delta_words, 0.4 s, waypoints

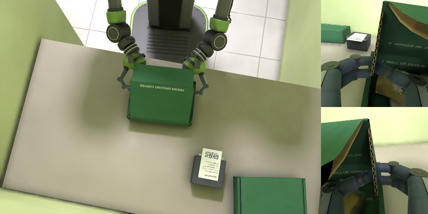R -115 1257 293, -9 18 -98, -100 0 9, 0, tips 0 -5 128, 12 9 131, -12 11 127. L 118 1263 276, -8 19 -98, -100 -1 8, 0, tips 0 4 128, 12 -9 130, -12 -11 127. Base. Camera 1383, 0 98 18, 100 0 0

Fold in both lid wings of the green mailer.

R down 4 away 2 cw 1 open 2t500496500i500503500m500503500 L left 1 tipaway 0t500490493i500515491m500505497 B500500500
